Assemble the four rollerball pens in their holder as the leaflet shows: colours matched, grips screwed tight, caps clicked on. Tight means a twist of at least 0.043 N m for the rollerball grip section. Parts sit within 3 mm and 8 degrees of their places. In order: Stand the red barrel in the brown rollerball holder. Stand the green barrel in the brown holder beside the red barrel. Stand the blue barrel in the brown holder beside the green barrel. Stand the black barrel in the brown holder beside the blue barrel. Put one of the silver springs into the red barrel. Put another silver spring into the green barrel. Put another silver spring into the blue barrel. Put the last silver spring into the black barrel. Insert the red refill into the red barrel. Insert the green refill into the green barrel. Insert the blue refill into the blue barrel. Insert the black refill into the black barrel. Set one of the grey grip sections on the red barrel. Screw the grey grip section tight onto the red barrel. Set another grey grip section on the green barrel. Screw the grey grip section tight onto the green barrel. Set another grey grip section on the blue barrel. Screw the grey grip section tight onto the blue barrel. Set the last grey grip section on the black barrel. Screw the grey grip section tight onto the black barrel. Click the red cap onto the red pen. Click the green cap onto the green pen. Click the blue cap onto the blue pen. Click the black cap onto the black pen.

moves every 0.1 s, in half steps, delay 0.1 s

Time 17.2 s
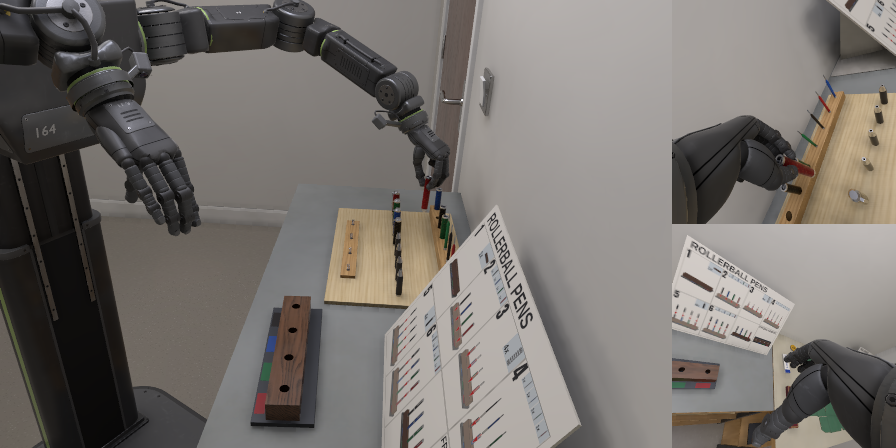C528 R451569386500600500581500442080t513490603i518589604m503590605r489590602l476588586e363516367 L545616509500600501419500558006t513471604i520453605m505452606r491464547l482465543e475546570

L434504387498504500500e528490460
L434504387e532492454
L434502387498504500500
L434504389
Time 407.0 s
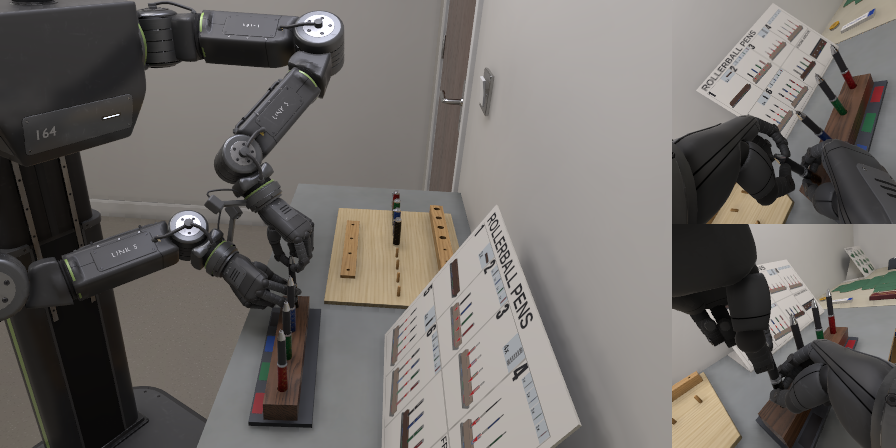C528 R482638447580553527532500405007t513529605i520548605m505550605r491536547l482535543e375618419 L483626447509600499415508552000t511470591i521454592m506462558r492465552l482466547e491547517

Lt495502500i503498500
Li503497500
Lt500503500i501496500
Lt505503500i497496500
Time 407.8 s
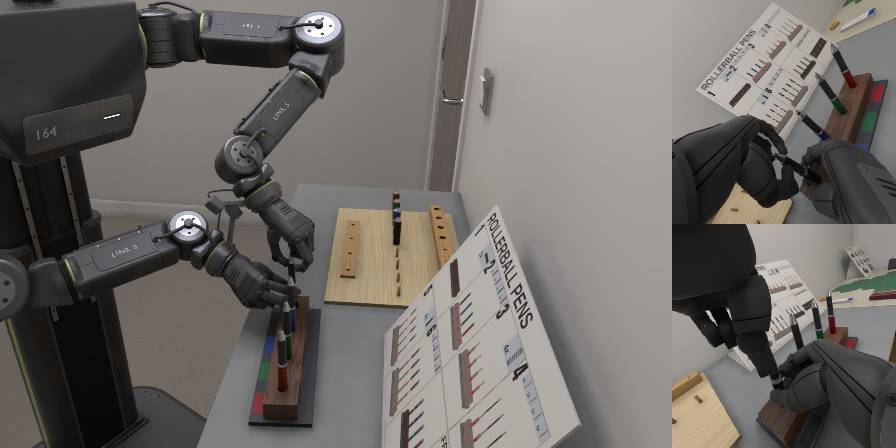C528 R482638447580553527532500405007t513529604i520548605m505550605r491536547l482535543e375618419 L483626447509600499415508552007t515475590i515448592m506462558r492465552l482466547e491547517

Lt501487496i502514495
Lt498487495i502513494
Li502512494
hold
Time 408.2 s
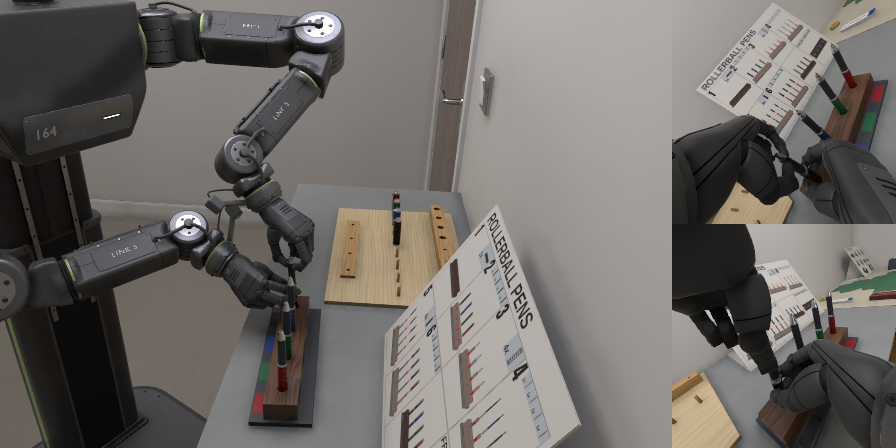C528 R482638447580553527532500405007t513529605i520548605m505550605r491536547l482535543e375618419 L483626447509600499415508552001t514472590i518453592m506462558r492465552l482466547e491547517

Lt501488494
Lt501487494i501513493
Rt500518493
Lt502486494
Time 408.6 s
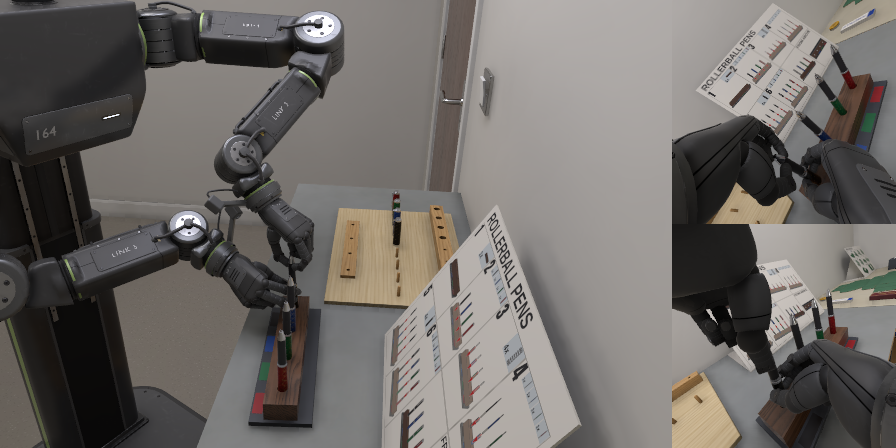C528 R482638447580553527532500405007t513529605i520548605m505550605r491536547l482535543e375618419 L483626446509600499415508552001t512471591i517453593m506462558r492465552l482466547e491547517

Li499512493
Lt503486494
Lt498498499i503502499
Lt496501500i502499500
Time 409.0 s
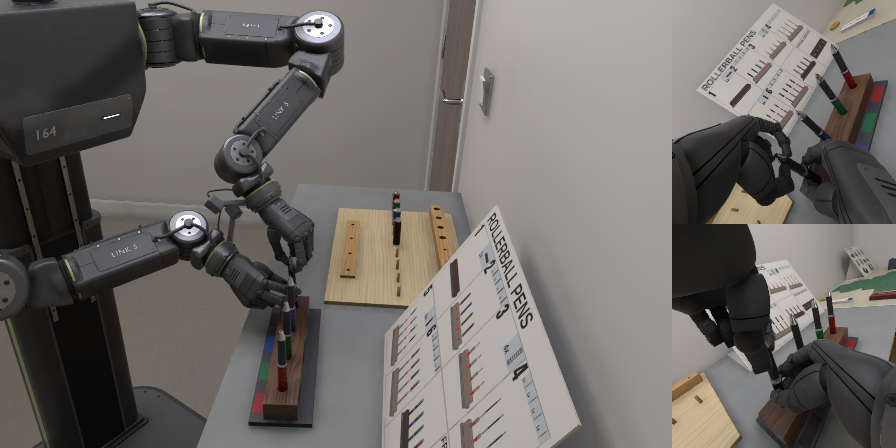C528 R482638447580553527532500405007t513529604i520548605m505550605r491536547l482535543e375618419 L483626447509600499415508552000t510470591i522455592m506462558r492465552l482466547e491547517

Lt496503500i503496500
Lt498503500i502496500
Lt502503500i498496500
Lt507503500i494496500
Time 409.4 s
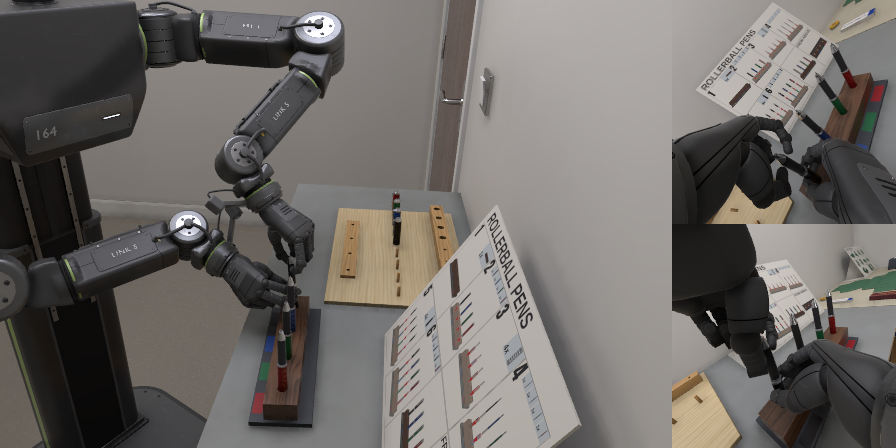C528 R482638447580553527532500405007t512529604i520548605m505550605r491536547l482535543e375618419 L483626447509600499415508552004t507473591i524451592m506462558r492465552l482466547e491547517

Lt509502500i491497500
Lt507500499i494500499
Lt504495498i498506498
Lt501489496i501512496
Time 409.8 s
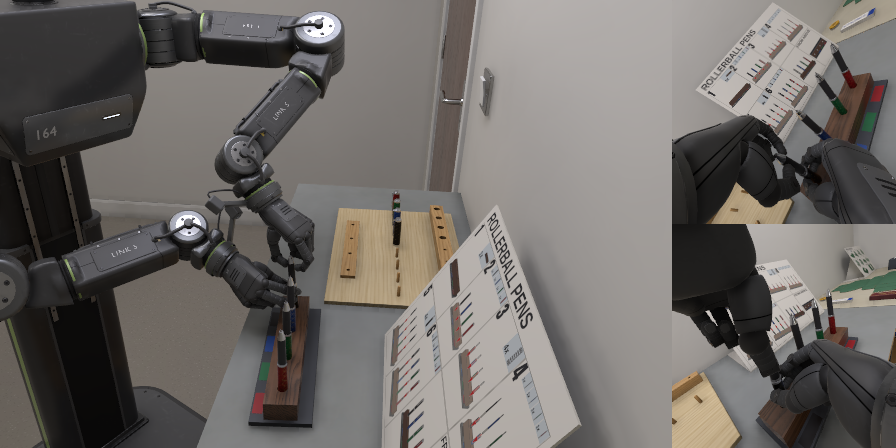C528 R482638447580553527532500405007t512529604i520548605m505550605r491536547l482535543e375618419 L483626447509600499415508552005t516474590i516450592m506462558r492465552l482466547e491547517

Lt501486495i502514494
Lt498488496
Li502512494
Lt499487494i502512493
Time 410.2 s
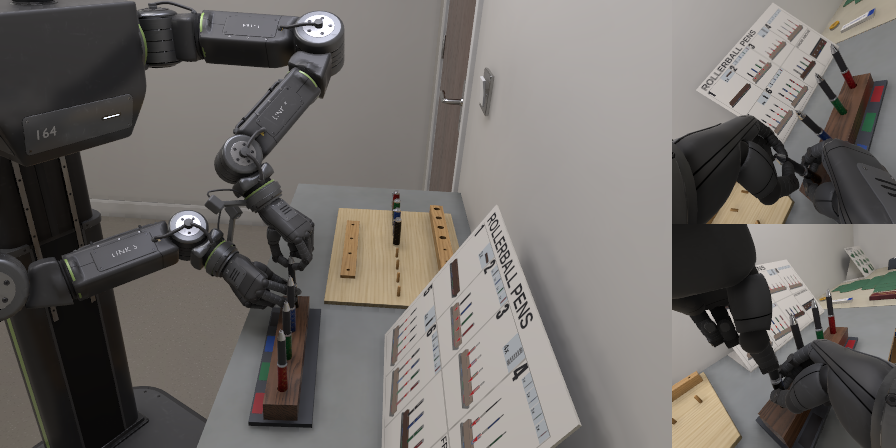C528 R482638447580553527532500405007t512529604i520548605m505550605r491536547l482535543e375618419 L483626447509600499415508552002t514472591i515453592m506462558r492465552l482466548e491547517

hold
Li502512493
Lt500486494
Li500512493
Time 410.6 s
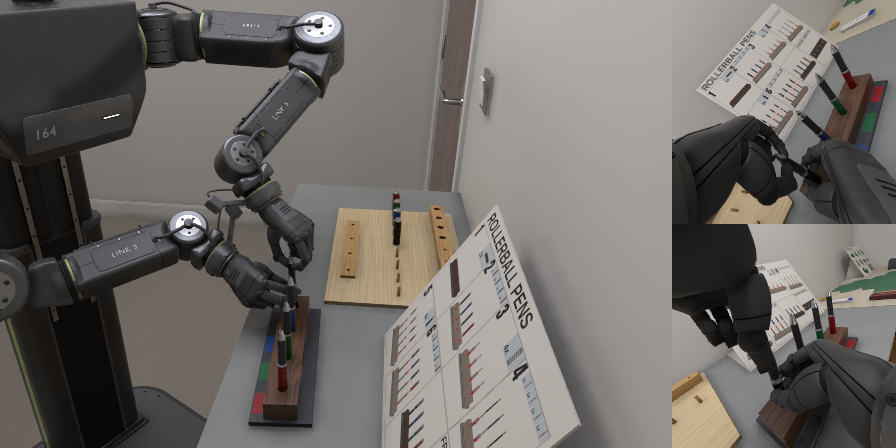C528 R482638447580553527532500405007t512529604i520548605m505550605r491536547l482535543e375618419 L483626447509600499415508552001t513472591i517453592m506462558r492465552l482466547e491547517

hold
Lt502486493i498513493
Lt497500500i502500500
Lt496502500i503497500
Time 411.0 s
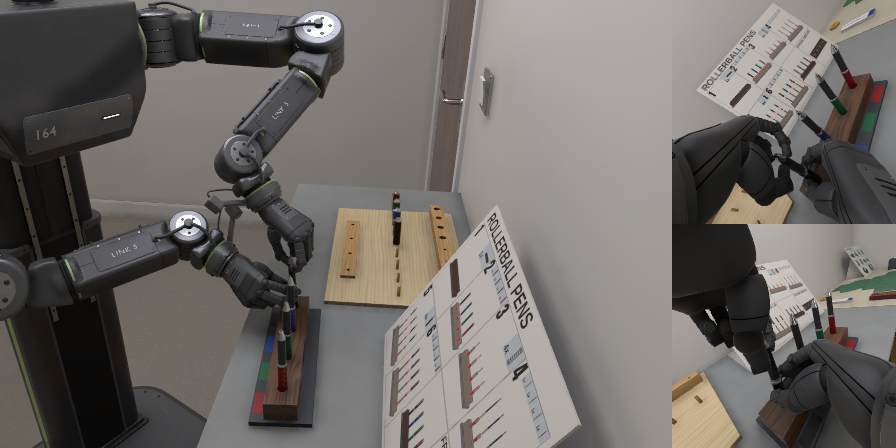C528 R482638447580553527532500405007t512529604i520548605m505550605r491536547l482535543e375618419 L483626447509600499415508552000t510470591i521454592m506462558r492465552l482466547e491547517

Lt496503500
Lt500503500i500496500
Lt505503499i495496500
Lt509503499i492496500
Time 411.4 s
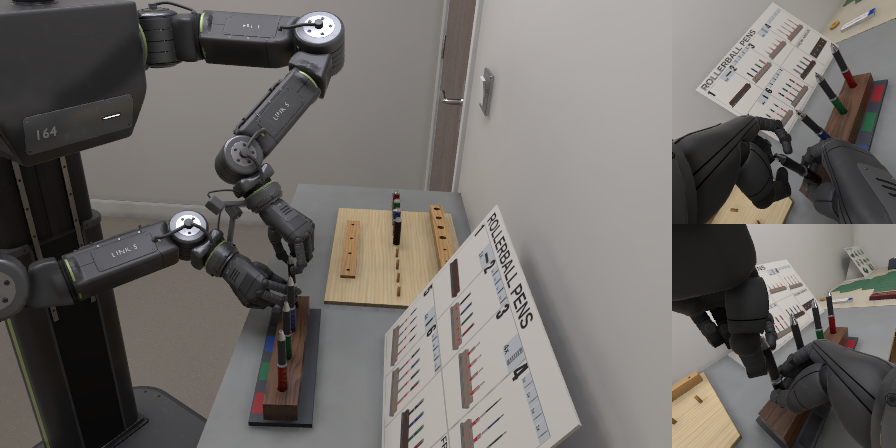C528 R482638447580553527532500405007t512529604i520548605m505550605r491536547l482535543e375618419 L483626447509600499415508552004t508473591i522450592m506462558r492465552l482466547e491547517

Lt509501500i493498500
Lt505498499i496503499
Lt502491497i500510496
Lt501486495i502514494
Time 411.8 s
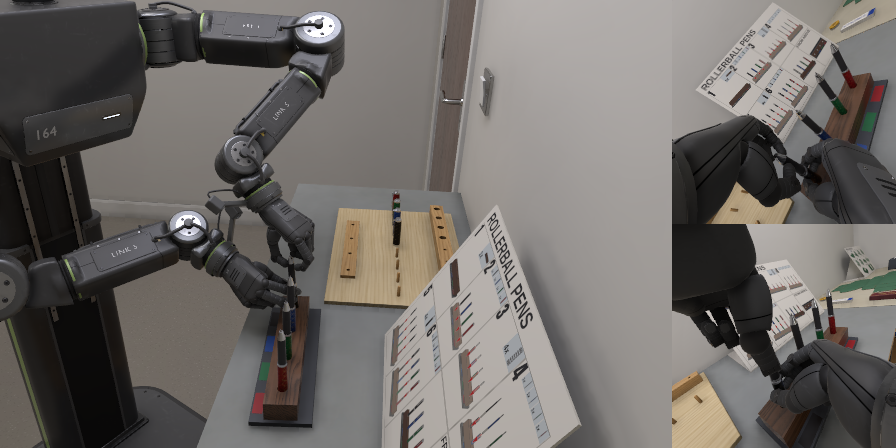C528 R482638447580553527532500405007t512529604i520548605m505550605r491536547l482535543e375618419 L483626447509600499415508552002t516472589i515452591m506462558r492465552l482466547e491547517

Lt498488495i502513494
Lt498488495
Lt499488495
Lt500487494
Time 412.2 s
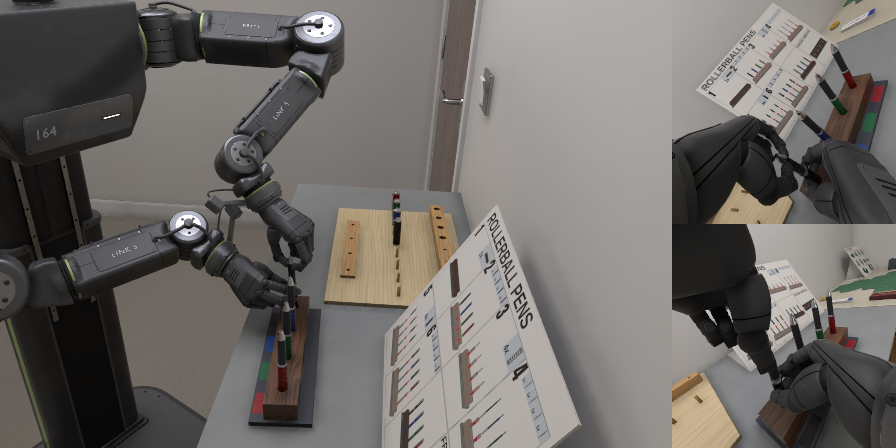C528 R482638447580553527532500405007t512529604i520548605m505550605r491536547l482535543e375618419 L483626447509600499415508552001t514472590i518453592m506462558r492465552l482466547e491547517

Li499512493
Lt501486494
hold
Li497512493
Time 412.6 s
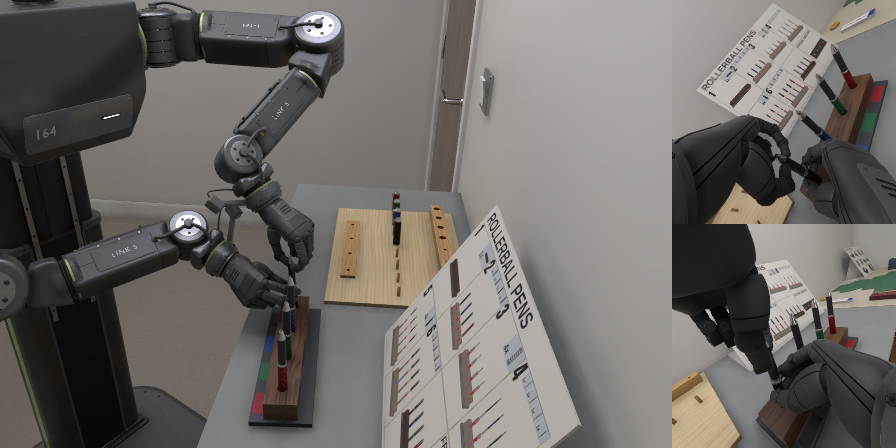C528 R482638447580553527532500405007t512529604i520548605m505550605r491536547l482535543e375618419 L483626447509600499415508552000t511471591i520454592m506462558r492465552l482466547e491547517

Lt503486494i496512493
Lt498499500i502501500
Lt496501500i503498500
Lt496503500i503497500
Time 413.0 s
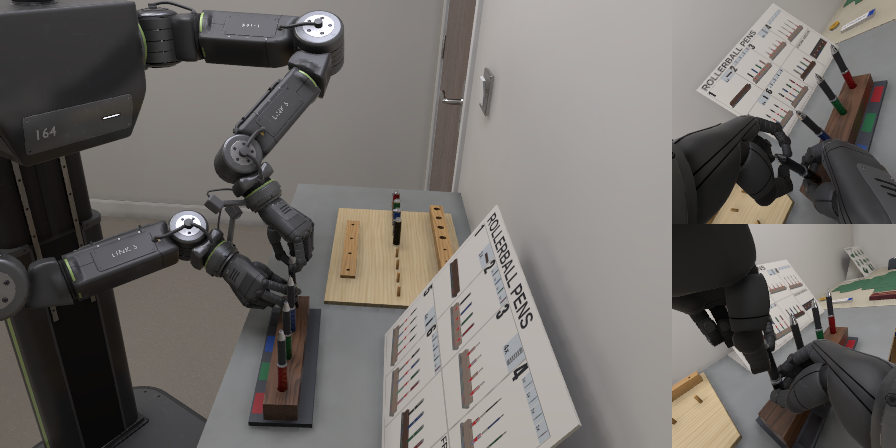C528 R482638447580553527532500405007t512529604i520548605m505550605r491536547l482535543e375618419 L483626447509600499415508552000t508470591i522454592m506462558r492465552l482466547e491547517

Lt499503500i501496500
Lt504503500i497496500
Lt508503500i493496500
Lt509502500i492497500
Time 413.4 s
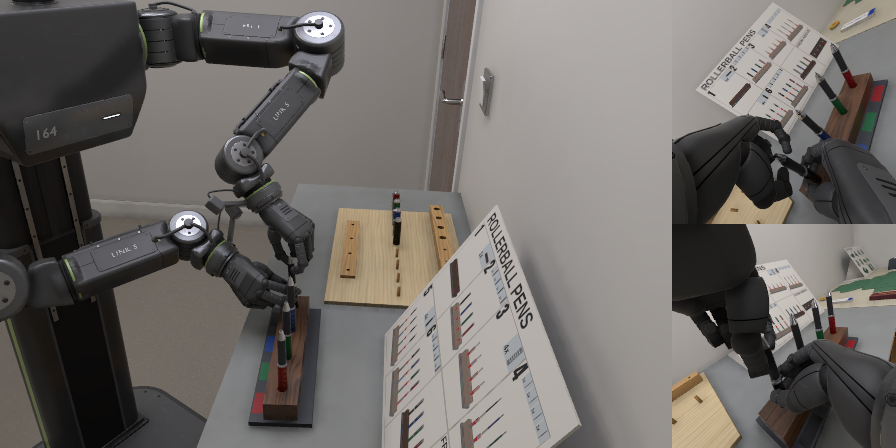C528 R482638447580553527532500405007t512529604i520548605m505550605r491536547l482535543e375618419 L483626447509600499415508552006t512474591i519449592m506462558r492465552l482466547e491547517

Lt506499499i495501499
Lt503494497i499508497
Lt501487495i501513495
Lt501486495i502514495
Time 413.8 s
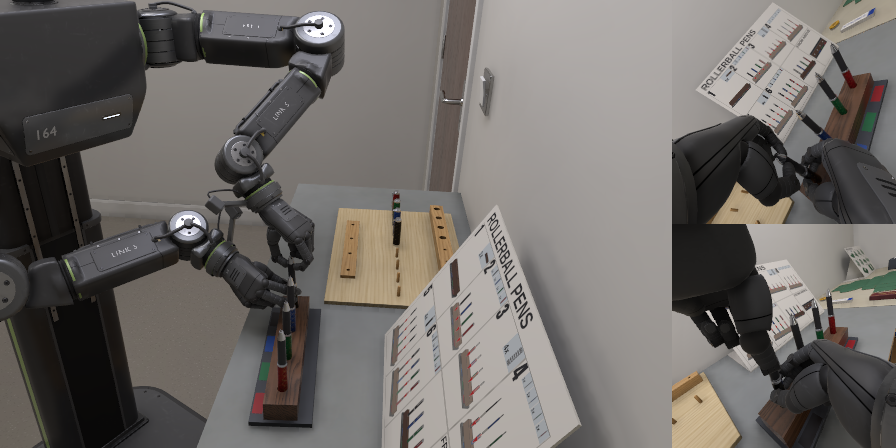C528 R482638447580553527532500405007t512529604i520548605m505550605r491536547l482535543e375618419 L483626447509600499415508552002t516472590i515453591m506462558r492465552l482466547e491547517

Lt498488495i502512494
hold
Lt499487494
Li501512493
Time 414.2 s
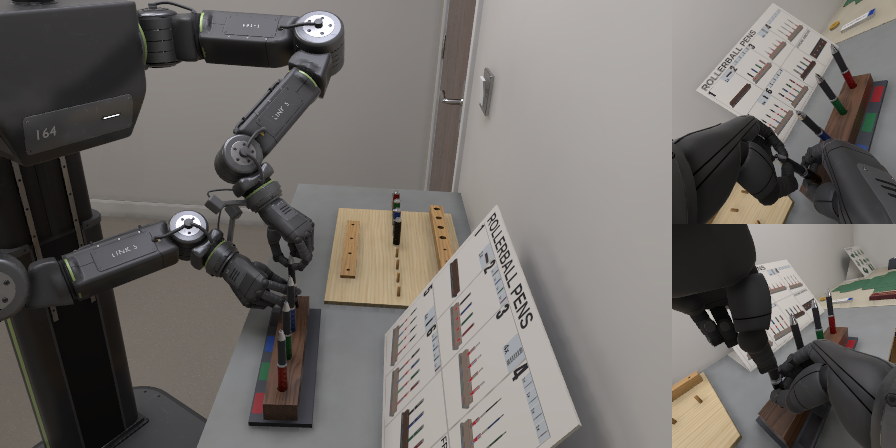C528 R482638447580553527532500405007t512529604i520548605m505550605r491536547l482535543e375618419 L483626447509600499415508552001t514472591i516453592m506462558r492465552l482466547e491547517

Lt500486494
hold
Li498512493
Lt503486494
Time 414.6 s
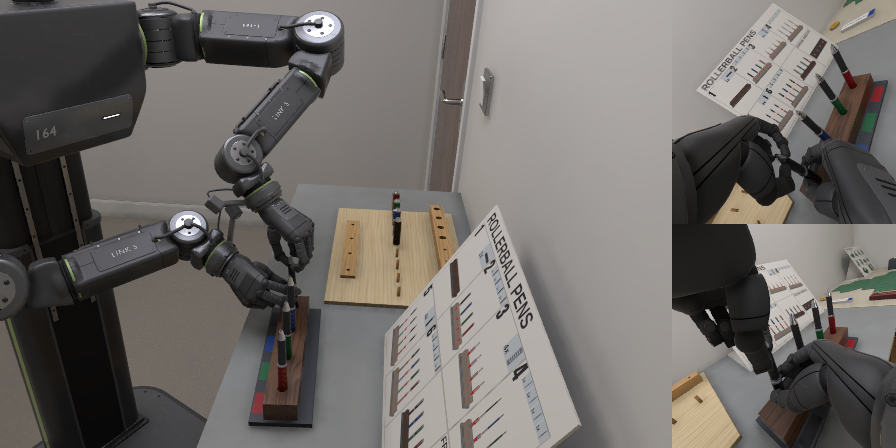C528 R482638447580553527532500405007t512529604i520548605m505550605r491536547l482535543e375618419 L483626447509600499415508552000t510471591i520454592m506462558r492465552l482466547e491547517

hold
Lt497500500i502500500
Lt496502499i504497499
Lt496503499
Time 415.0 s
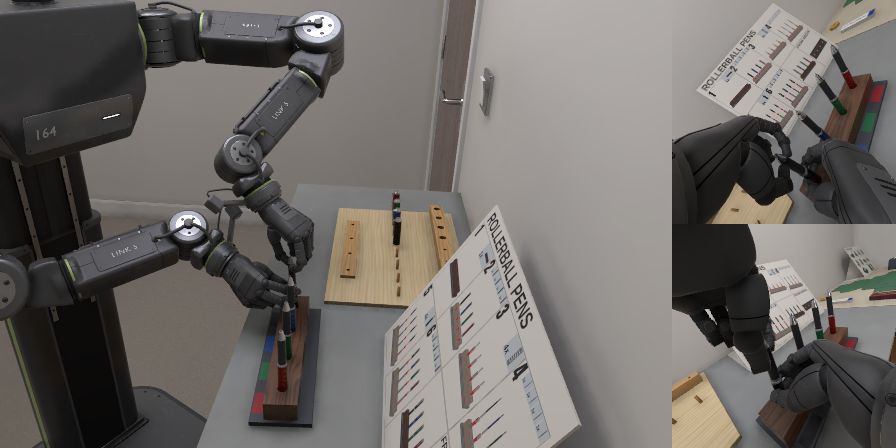C528 R482638447580553527532500405007t512529604i520548605m505550605r491536547l482535543e375618419 L483626447509600499415508552001t507471591i523453592m506462558r492465552l482466547e491547517

Lt501503499i499495500
Lt506503500i494496501
Lt509503500i491497500
Lt508501500i494500500
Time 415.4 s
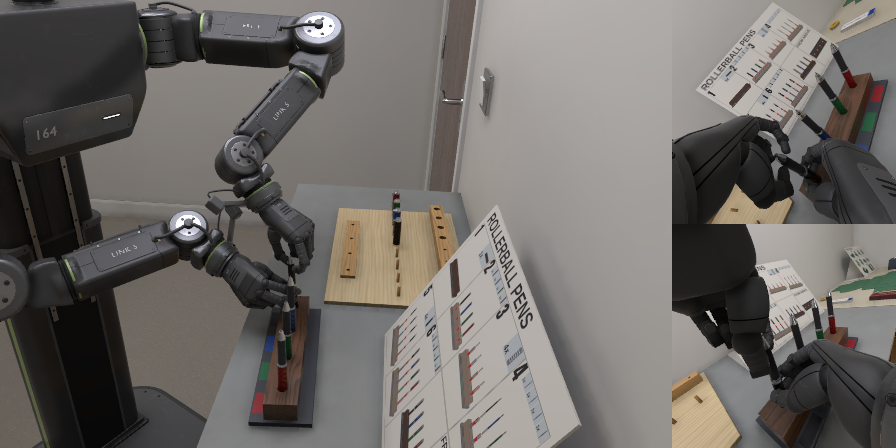C528 R482638447580553527532500405007t512529604i520548605m505550605r491536547l482535543e375618419 L483626447509600499415508552006t512474590i518448592m506462558r492465552l482466547e491547517

Lt504497499i497505498
Lt502490497i501511496
Lt501486495i502514494
Rt502518493i497489496m500492497 Lt498488496i502512495
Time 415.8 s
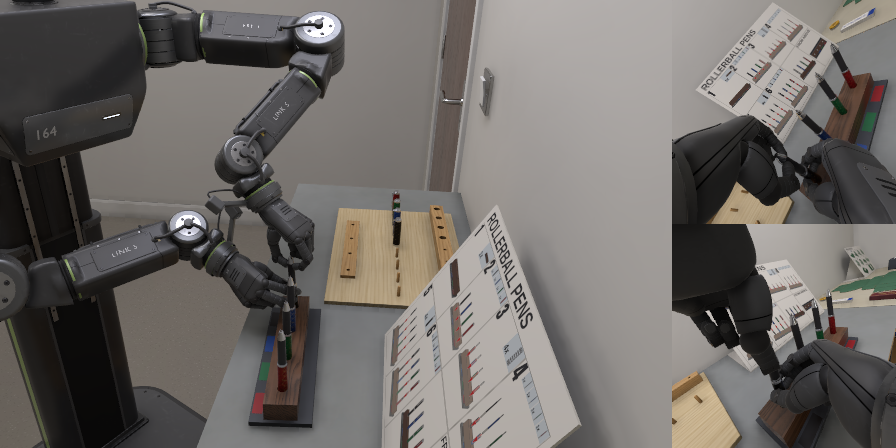C528 R482638447580553527532500405007t512529604i520548605m505550605r491536547l482535543e375618419 L483626447509600499415508552002t516472590i516453591m506462558r492465552l482466547e491547517

hold
Lt499487494i501512493
hold
Lt501486494
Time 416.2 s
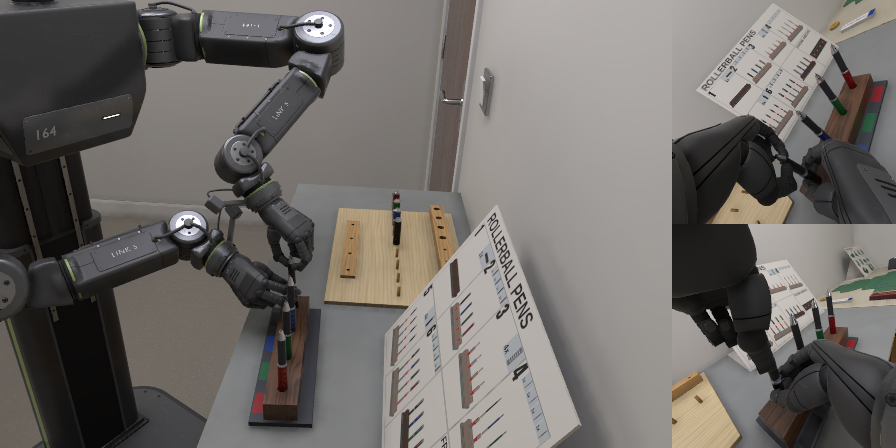C528 R482638447580553527532500405007t513529604i519549606m505550606r491536547l482535543e375618419 L483626446509600499415508552001t513472591i518453592m506462558r492465552l482466547e491547517

hold
hold
Li498512493
Lt502486493
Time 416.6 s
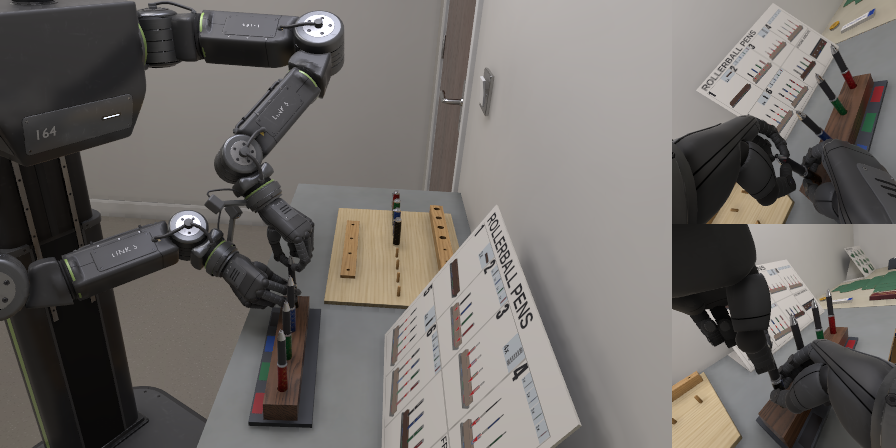C528 R482638447580553527532500405007t513529604i519549606m505550606r491536547l482535543e375618419 L483626447509600499415508552001t512471591i519453592m506462558r492465552l482466547e491547517

Lt496499499i503501499
Lt495501499i502498500
Lt496502500i502496500
Lt500503500i501496500
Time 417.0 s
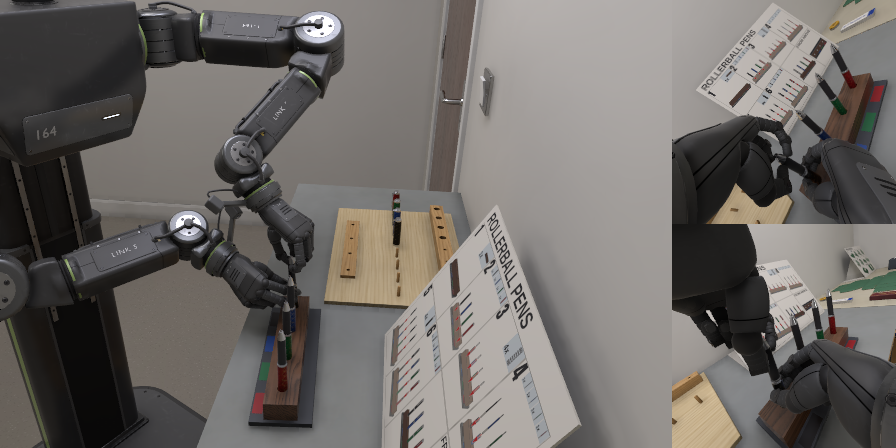C528 R482638447580553527532500405007t513529604i519548606m505550606r491536547l482535543e375618419 L483626447509600499415508552001t507471590i523453592m506462558r492465552l482466547e491547517

Lt505503500i497496500
Lt509503500i493496500
Lt509502500i492497500
Lt505499499i495502499
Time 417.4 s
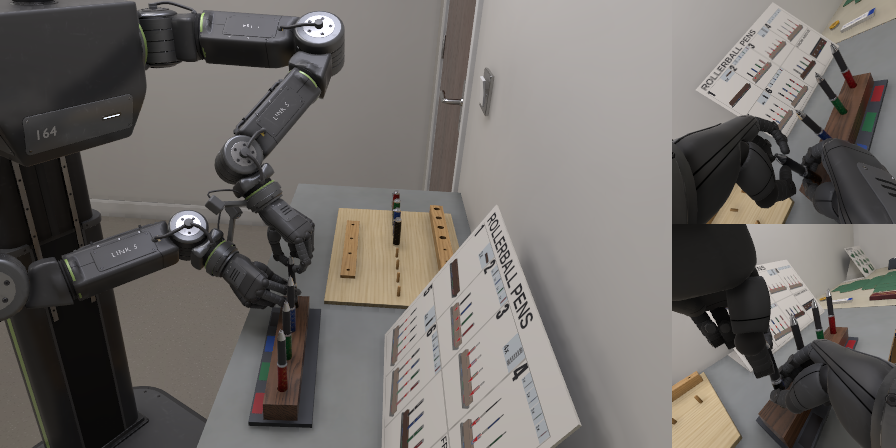C528 R482638447580553527532500405007t513529604i519548606m505550606r491536547l482535543e375618419 L483626447509600499415508552007t514475590i518448592m506462558r492465552l482466547e491547517

Lt502492497i499509497
Lt501487495i502514495
Lt498487496i502513495
hold
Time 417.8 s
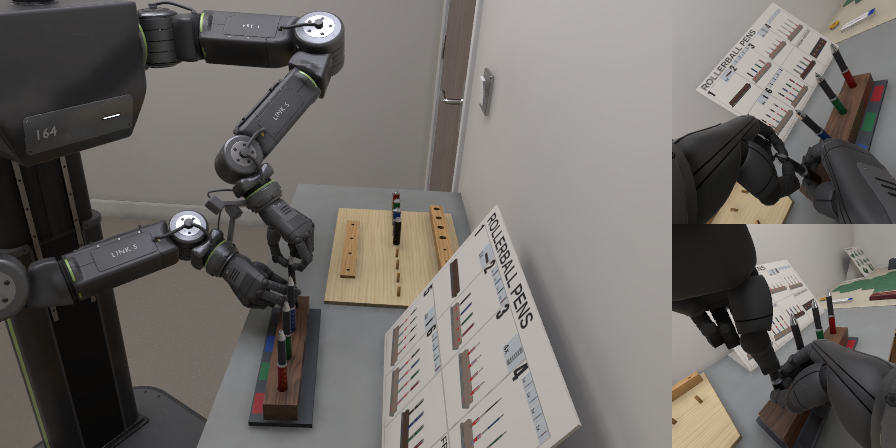C528 R482638447580553527532500405007t513529604i519548606m505550606r491536547l482535543e375618419 L483626447509600499415508552002t515472590i518453592m506462558r492465552l482466547e491547517

Lt499488495
Lt501488494i501512493
Lt501487494
Rt500518493i499489496 Li501513493
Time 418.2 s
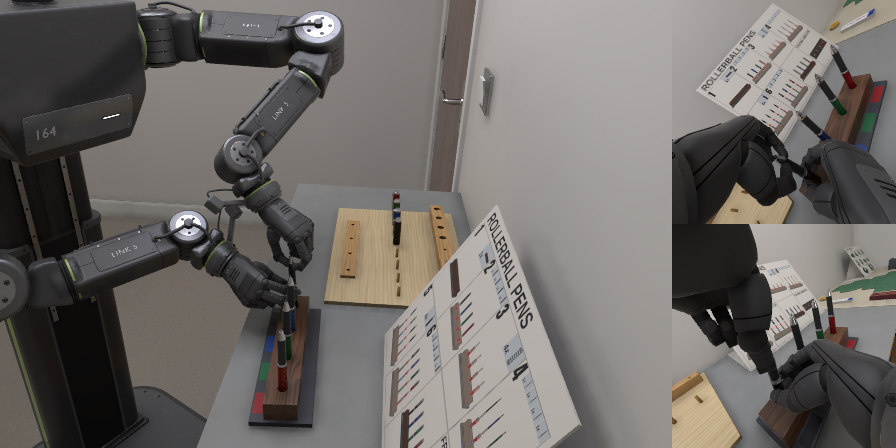C528 R482638447580553527532500405007t513529604i519548606m505550606r491536547l482535543e375618419 L483626446509600499415508552002t513472591i515453593m506462558r492465552l482466547e491547517

Lt501486494
Li501512493
Lt502485494i498512493
Lt497498499i502501499
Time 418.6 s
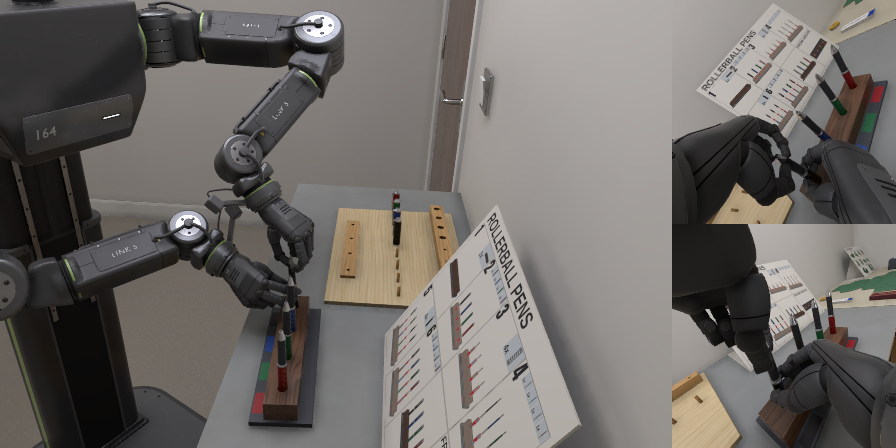C528 R482638447580553527532500405007t512529604i521548606m505550606r491536547l482535543e375618419 L483626447509600499415508552000t510470591i521454593m506462558r492465552l482466547e491547517

Lt497501499i503499499
Lt496503500i503496500
Lt498503500i502496500
Lt503503500i498496500
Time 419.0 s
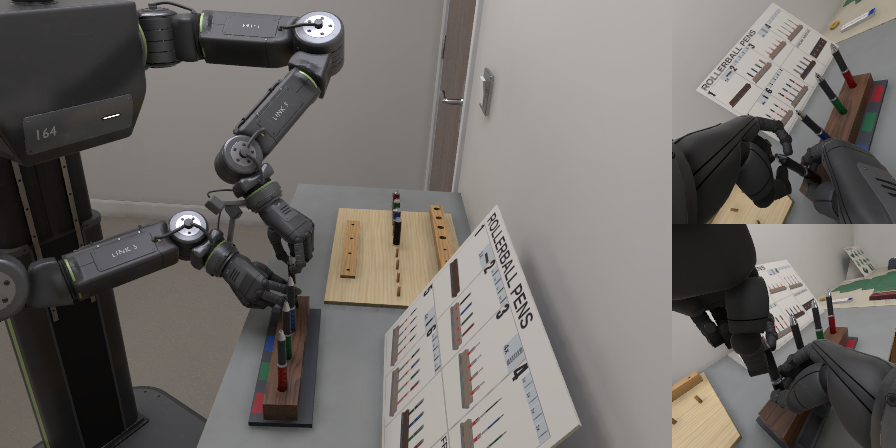C528 R482638447580553527532500405007t512529604i520548606m505550606r491536547l482535543e375618419 L483626447509600499415508552002t507472590i524452592m506462558r492465552l482466547e491547517

Lt507503500i493496500
Lt509502500i491497500
Lt507500500i494500500
Lt504495498i498506498
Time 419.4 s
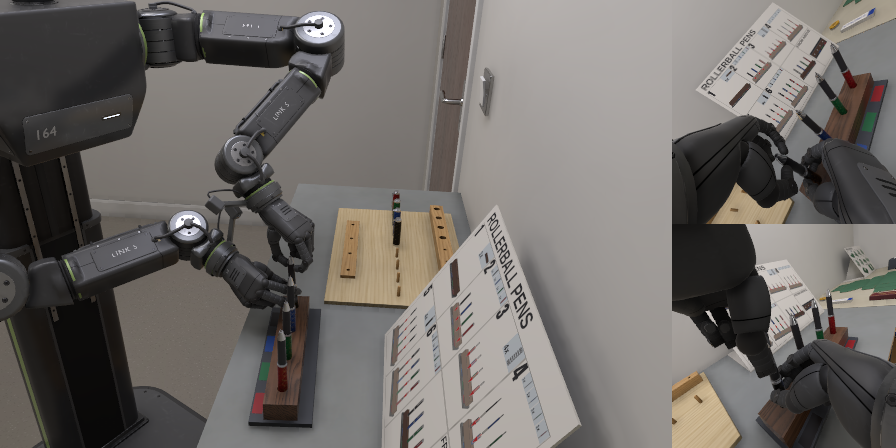C528 R482638447580553527532500405007t512529604i520548606m505550606r491536547l482535543e375618419 L483626447509600499415508552007t515475590i516448592m506462558r492465552l482466547e491547517

Lt501489496i501513495
Lt500486495i502514494
Lt498488495i502512494
hold
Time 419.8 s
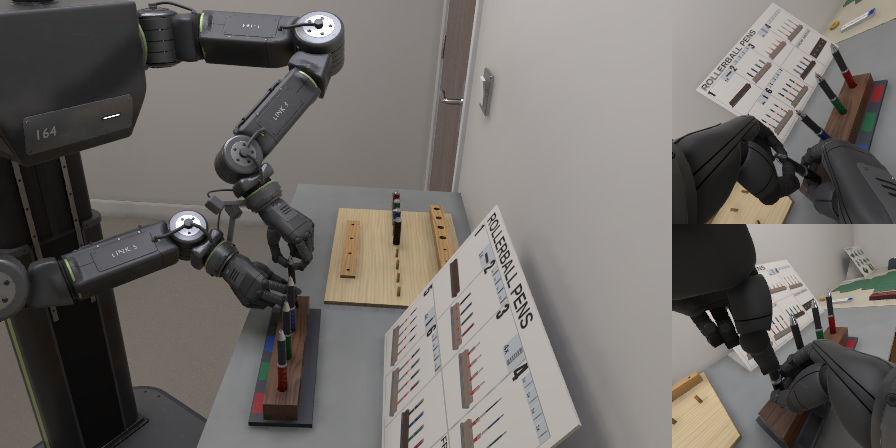C528 R482638447580553527532500405007t512529604i520548606m505550606r491536547l482535543e375618419 L483626447509600499415508552002t515472591i516453592m506462558r492465552l482466547e491547517

Rt502518493 Lt499487494
Li500512493
hold
Lt501486493
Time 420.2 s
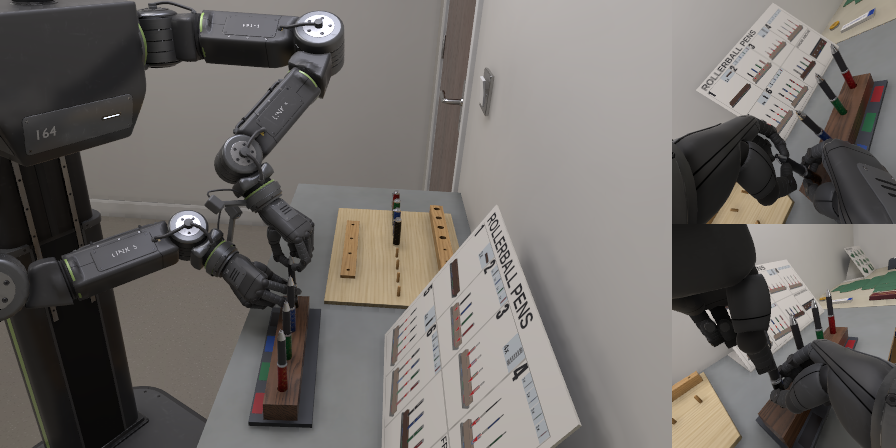C528 R482638447580553527532500405007t513529604i521548606m505550606r491536547l482535543e375618419 L483626447509600499415508552001t513471591i518453592m506462558r492465552l482466547e491547517

Li498512493
hold
Lt502486494i497512493
Lt497499500i502500500
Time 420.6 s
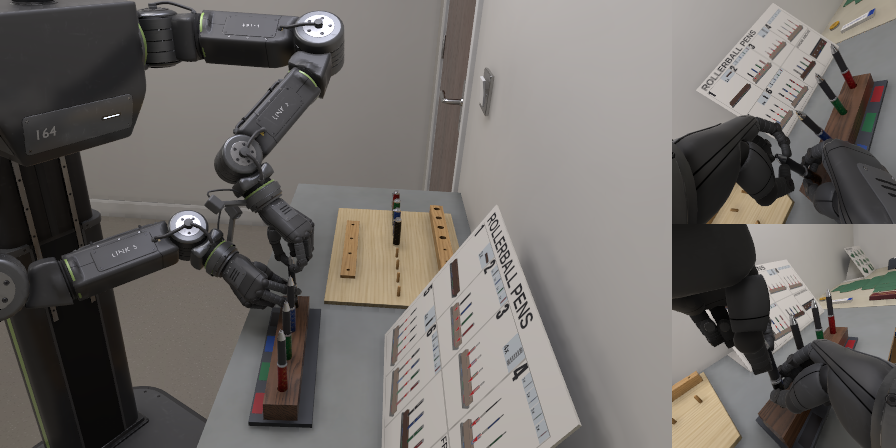C528 R482638447580553527532500405007t513529604i521548606m505550606r491536547l482535543e375618419 L483626447509600499415508552000t510471591i521455592m506462558r492465552l482466547e491547517

Lt496502500i503497500
Li503496500
Lt501503499i500495500
Lt505503499i495496500
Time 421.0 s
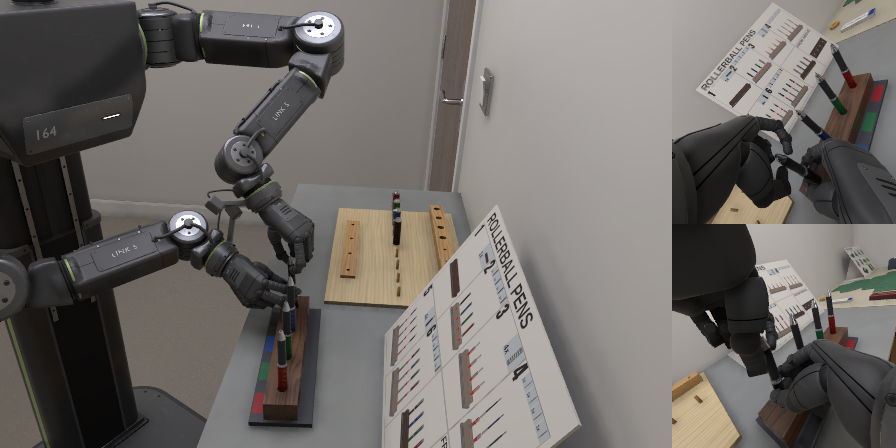C528 R482638447580553527532500405007t513529604i521548606m505550606r491536547l482535543e375618419 L483626447509600499415508552003t507472591i524451592m506462558r492465552l482466547e491547517

Lt509503500i492497500
Lt508502500i493499500
Lt505498499i496503499
Lt502491497i500510497
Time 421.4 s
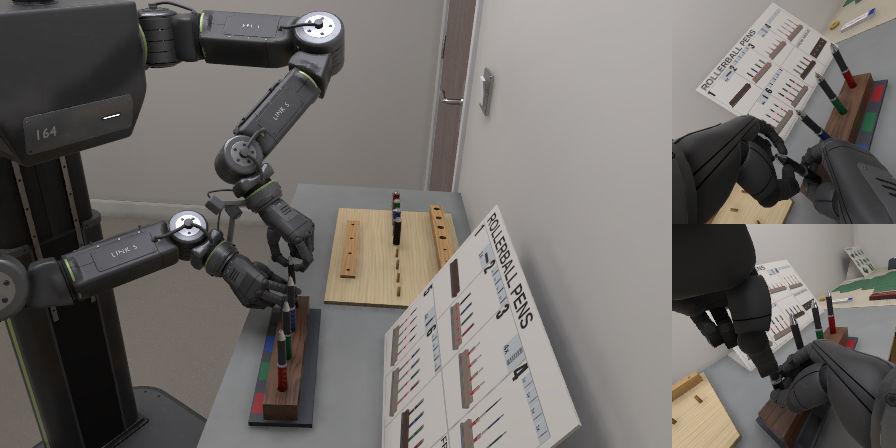C528 R482638447580553527532500405007t513529604i521548606m505550606r491536547l482535543e375618419 L483626447509600499415508552006t516475590i516449592m506462558r492465552l482466547e491547517

Lt501486495i502514494
Lt498488496i502513495
Lt498488495i502512494
hold
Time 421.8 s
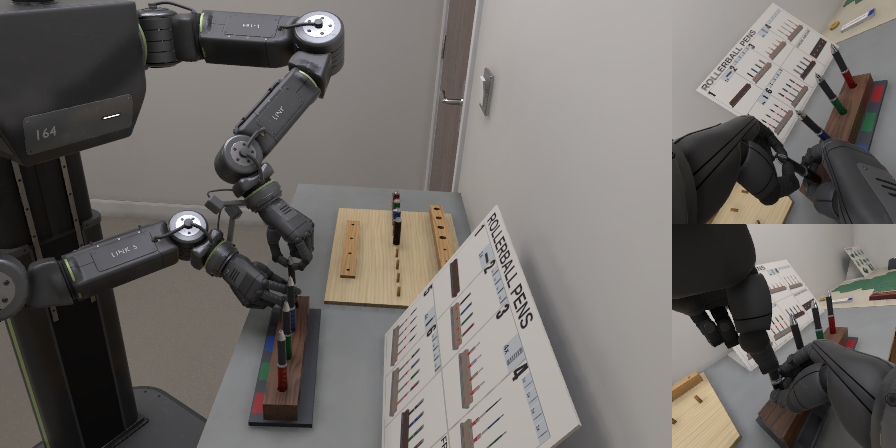C528 R482638447580553527532500405007t513529604i521548606m505550606r491536547l482535543e375618419 L483626447509600499415508552002t514472590i515453592m506462558r492465552l482466547e491547517

Lt500487494
hold
Lt500486494i501512493
hold
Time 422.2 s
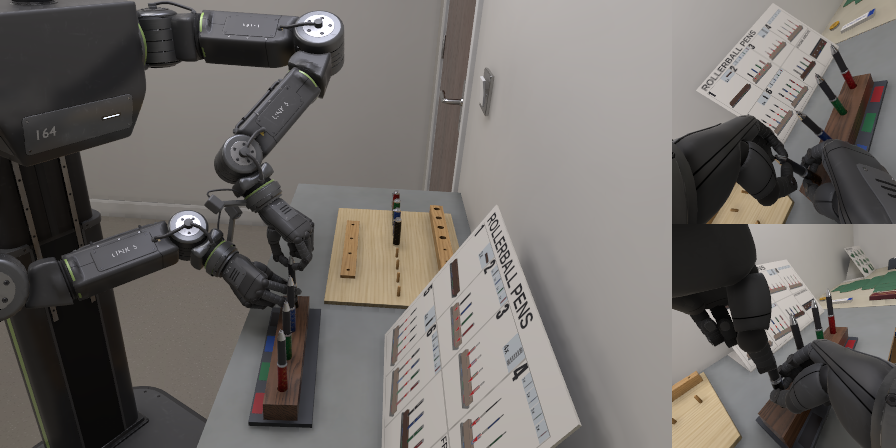C528 R482638447580553527532500405007t513529604i521548606m505550606r491536547l482535543e375618419 L483626447509600499415508552001t513472591i517453593m506462558r492465552l482466547e491547517

Lt501486494
Lt503486494i496512493
Lt499499500i501501500
Lt497501500i502498500
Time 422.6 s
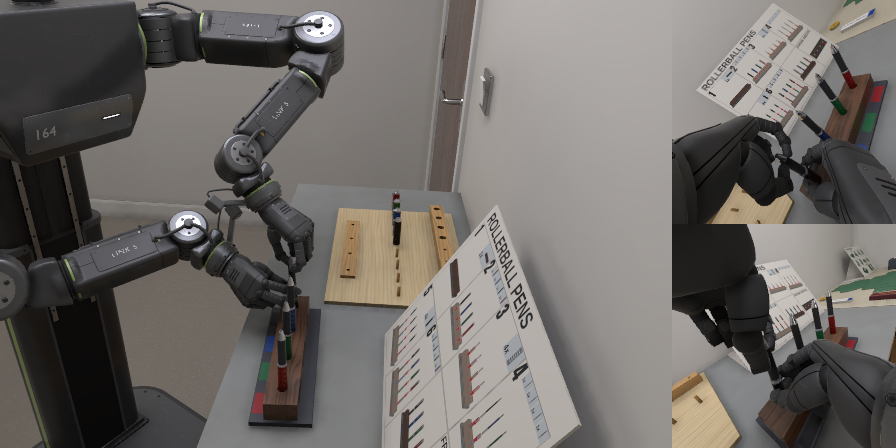C528 R482638447580553527532500405007t513529604i521548606m505550606r491536547l482535543e375618419 L483626447509600499415508552000t510470591i522455593m506462558r492465552l482466547e491547517

Lt496503500i503496500
Lt499503500i501496500
Lt503503500i497496500
Lt508503500i493496500
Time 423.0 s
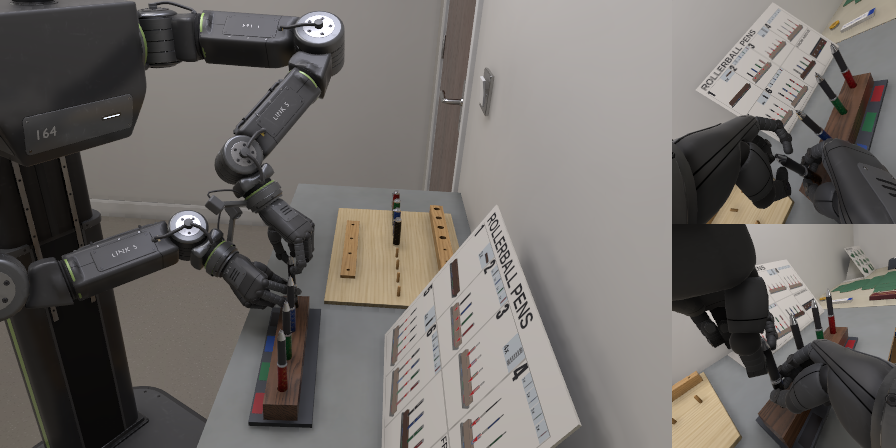C528 R482638447580553527532500405007t513529604i521548606m505550606r491536547l482535543e375618419 L483626447509600499415508552004t508473591i523451592m506462558r492465552l482466547e491547517

Lt509502500i492497500
Lt506500499i494501499
Lt503494497i498508497
Lt501488496i501513495
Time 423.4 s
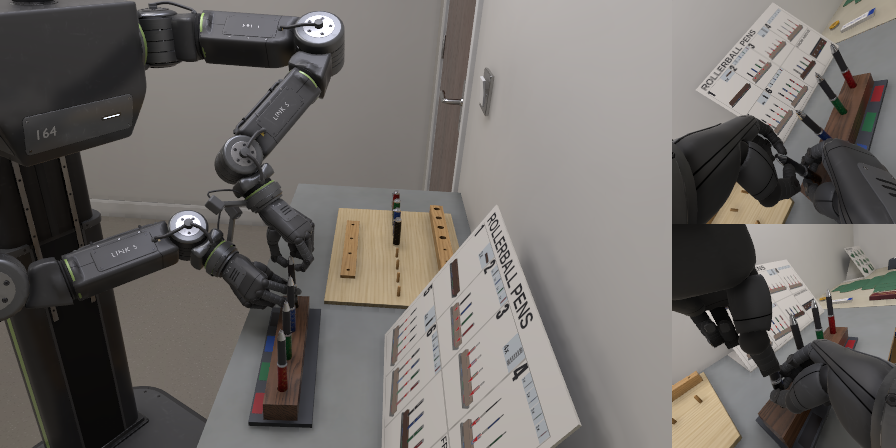C528 R482638447580553527532500405007t513529604i521548606m505550606r491536547l482535543e375618419 L483626447509600499415508552005t516474590i515450592m506462558r492465552l482466547e491547517

Lt501486495i503514494
Lt498488495
Lt498488495
Lt498487494i502512493
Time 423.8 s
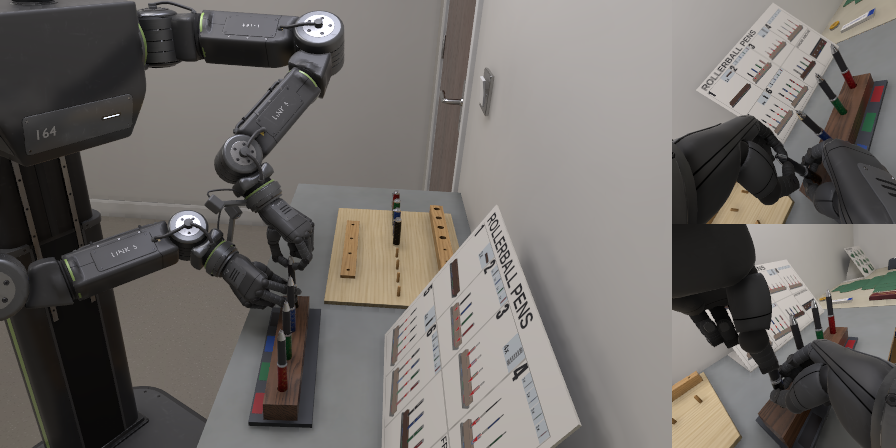C528 R482638447580553527532500405007t513529604i521548606m505550606r491536547l482535543e375618419 L483626447509600499415508552002t514472590i515453592m506462558r492465552l482466547e491547517

hold
Lt501486494
hold
Li499512493
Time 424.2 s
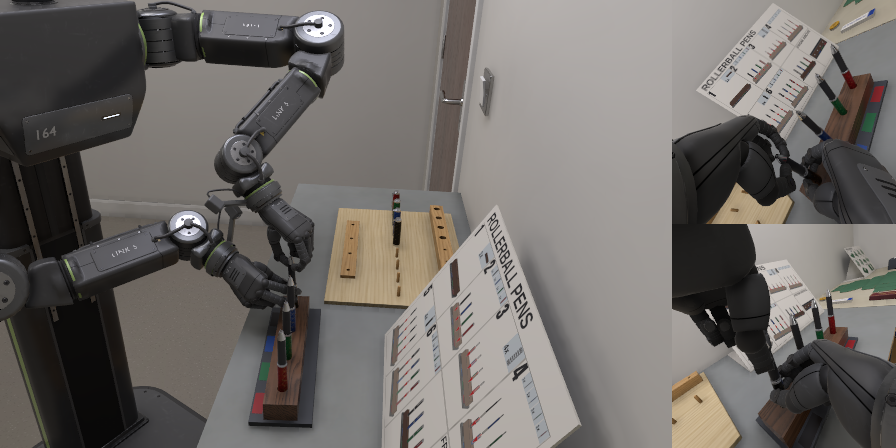C528 R482638447580553527532500405007t513529604i521548606m505550606r491536547l482535543e375618419 L483626447509600499415508552001t512471591i518453593m506462558r492465552l482466547e491547517

Lt502486494i498512493
hold
Lt496500499i503500499
Lt496502500i503497500
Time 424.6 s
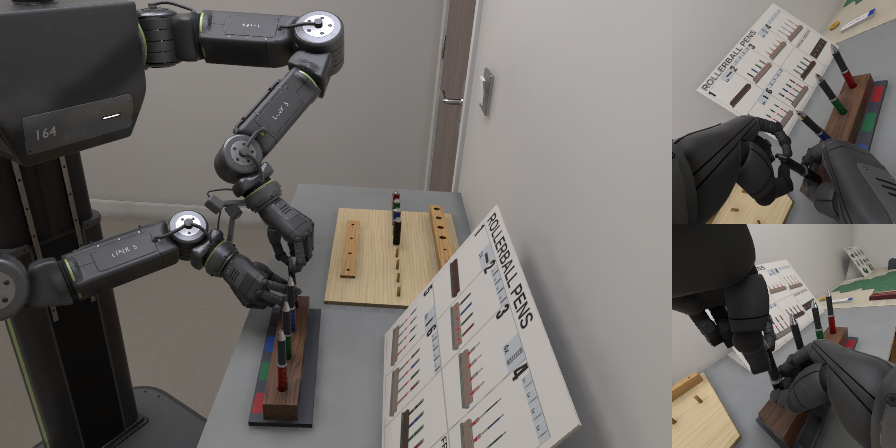C528 R482638447580553527532500405007t513529604i521548606m505550606r491536547l482535543e375618419 L483626447509600499415508552000t509470591i522455592m506462558r492465552l482466548e491547517

Lt497503500i502496500
Lt502504500i499495500
Lt506503500i494496500
Lt509503500i492497500
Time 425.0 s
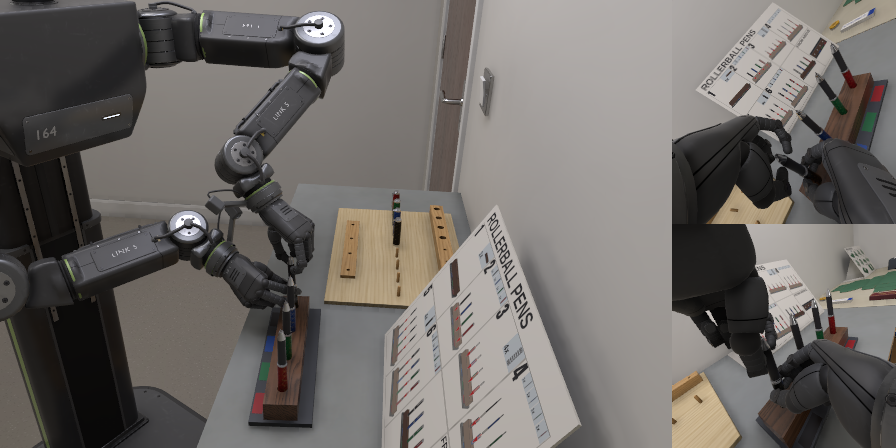C528 R482638447580553527532500405007t513529604i521548606m505550606r491536547l482535543e375618419 L483626447509600499415508552005t509474590i522450592m506462558r492465552l482466547e491547517

Lt507501500i493499500
Lt504497498i497505498
Lt502490496i500511496
Rt502517494i497489495m500491496 Lt501486495i502514495
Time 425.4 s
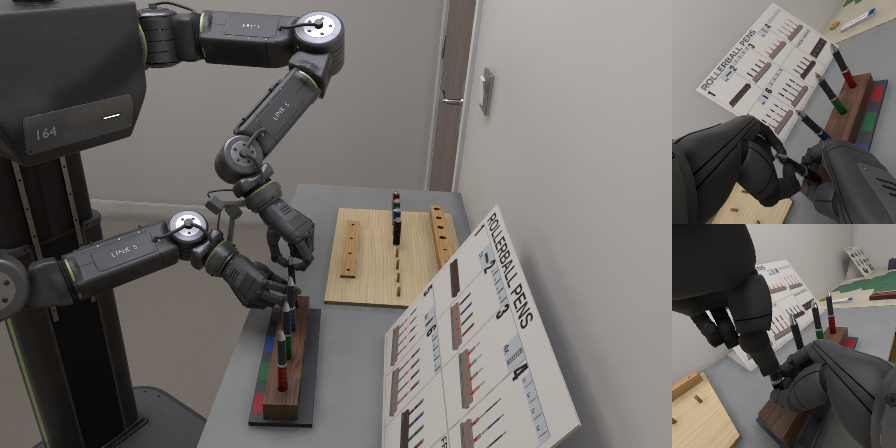C528 R482638447580553527532500405007t513529604i521548606m505550606r491536547l482535543e375618419 L483626447509600499415508552003t516473589i515452591m506462558r492465552l482466547e491547517

Lt498488496i502512495
hold
Lt499487494i501512493
hold
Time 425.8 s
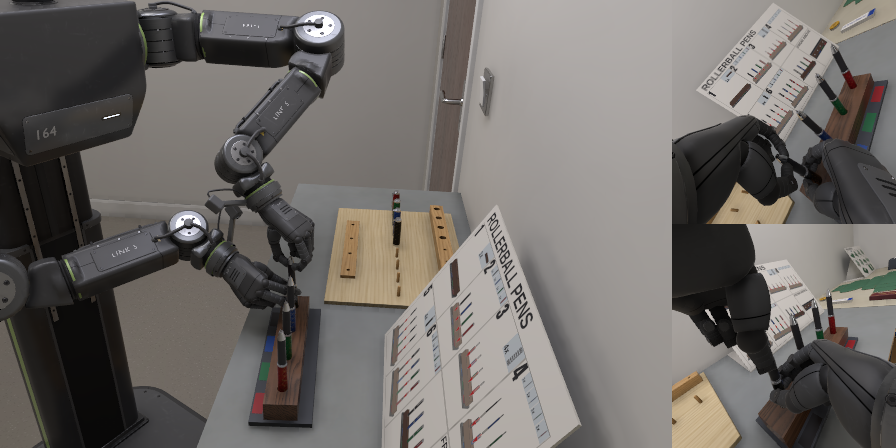C528 R482638447580553527532500405007t513529605i520548605m506550606r491536547l482535543e375618419 L483626447509600499415508552001t513472591i517453592m506462558r492465552l482466547e491547517

Lt501487494
Lt501486494i500512493
hold
Li499512493
